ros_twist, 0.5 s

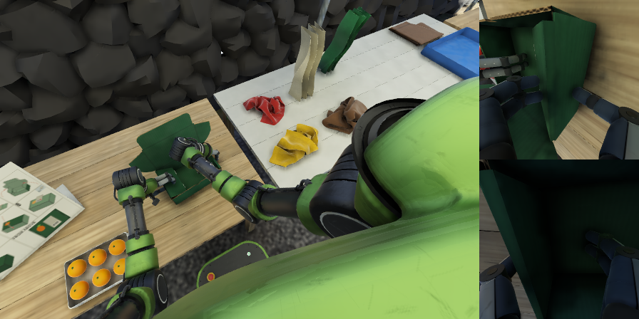R 562 -118 823, 1 -7 -100, -16 99 -7, 81, tips 0 -49 145, 12 48 147, -12 49 147. L 535 83 850, 17 -60 -78, -4 79 -61, 42, tips 0 27 130, 12 -35 134, -12 -29 131. Base. Head -29 60. Camera 87 -32 1669, 44 -24 -87, -48 -88 0

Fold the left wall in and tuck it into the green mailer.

right_twist: {linear: {x: 0.001, y: 0.000, z: 0.000}, angular: {x: 0.00, y: 0.00, z: 0.00}}
right_gripper: {position: 0.088}
right_thumb: {thumb_x: 0.000, thumb_y: 0.000, thumb_z: 0.000}
right_index: {index_x: 0.000, index_y: 0.000, index_z: 0.000}
right_middle: {middle_x: 0.000, middle_y: 0.000, middle_z: 0.000}
left_twist: {linear: {x: -0.004, y: 0.006, z: -0.022}, angular: {x: -0.03, y: 0.07, z: 0.00}}
left_gripper: {position: 0.003}
left_thumb: {thumb_x: 0.000, thumb_y: -0.038, thumb_z: -0.024}
left_index: {index_x: 0.000, index_y: 0.040, index_z: -0.013}
left_middle: {middle_x: 0.000, middle_y: 0.035, middle_z: -0.015}
cmd_vel: {linear: {x: 0.000, y: 0.000}, angular: {z: 0.000}}
head: {pan: 0.00, tilt: 0.00}
